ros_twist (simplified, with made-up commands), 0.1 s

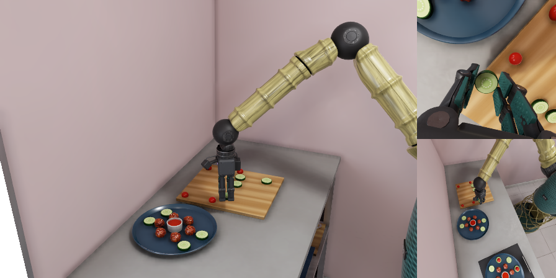R 761 -183 879, -1 -1 -100, 35 -94 0, 37. Base. Camera 383 1049 1659, 31 -86 -41, -94 -33 -1

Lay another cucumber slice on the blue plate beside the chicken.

twist: {linear: {x: 0.113, y: 0.207, z: -0.018}, angular: {x: 0.04, y: 0.02, z: 0.52}}
gripper: {position: 0.036}
cmd_vel: {linear: {x: 0.000, y: 0.000}, angular: {z: 0.00}}
